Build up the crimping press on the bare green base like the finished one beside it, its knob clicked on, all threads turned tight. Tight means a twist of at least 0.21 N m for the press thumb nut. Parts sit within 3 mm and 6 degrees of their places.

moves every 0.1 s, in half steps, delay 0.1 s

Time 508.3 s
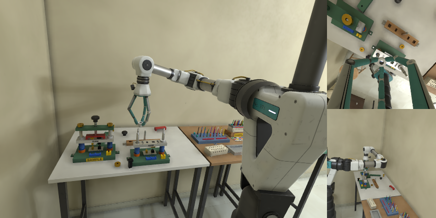C516 R482579437500600500595500530023t500483699i516509699m484509699e552523489

R497546485500498500500
R501534494
R500522497
hold
hold
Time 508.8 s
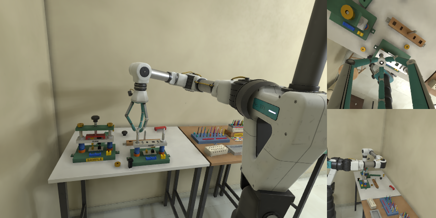C516 R481586436500600500595500531023t500483699i516509699m484509699e551525489

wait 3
R502498496
R502500496
hold
R503502498
R503502498
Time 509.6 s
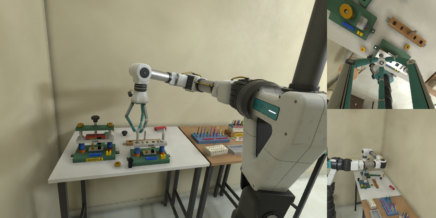C516 R481587435500600500595500531023t500483699i516509699m484509699e551525489

R503504498
R502504499
R500504497
R500504497
R502504496
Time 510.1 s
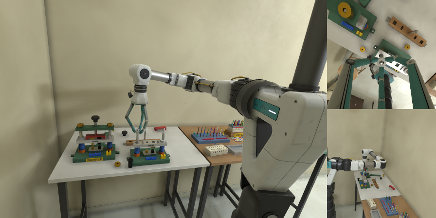C516 R481588436500600500595500531023t500483699i516509699m484509699e551526489

R503504498
hold
hold
hold
hold
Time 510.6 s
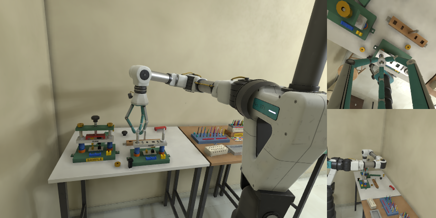C516 R481589436500600500595500531023t500483699i516509699m484509699e551526489

R500516497i485488494m516488493
R500534497
R502548496
R502552496
R502542496
R502530496
